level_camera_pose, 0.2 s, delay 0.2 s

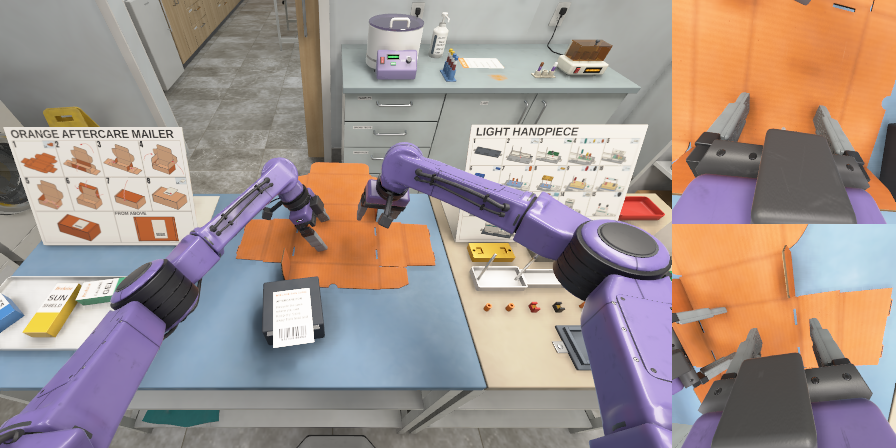R 101 552 518, -15 96 25, 99 15 0, 70. L -38 609 511, 43 90 -2, -5 0 -100, 93. Base. Head 0 49. Camera 628, 0 75 66, 100 0 0
R525638379485596525599515500070 L491652378543590498495500400093 B500500500 E500500

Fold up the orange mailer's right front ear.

R535647353493600501600507496094 L491655378543591498496500400094
